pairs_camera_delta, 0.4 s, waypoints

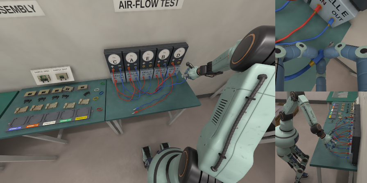R 402 -140 774, -16 -2 99, 93 -33 15, 13, tips 0 -15 132, 12 7 132, -12 7 132. Base. Head -10 54. Camera 693, 0 -59 -81

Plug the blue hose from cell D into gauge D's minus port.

position x=-5 y=-60 z=+18 rotation rx=+4.8 ry=-3.4 rz=-9.7 grip=-13 thumb thumb_x=+0 thumb_y=+3 thumb_z=-2 index index_x=-4 index_y=-3 index_z=-3 middle middle_x=+6 middle_y=-4 middle_z=-3 | base forward=+0 left=+0 turn_left=+0.0 | head pan=-0.1 tilt=-0.1
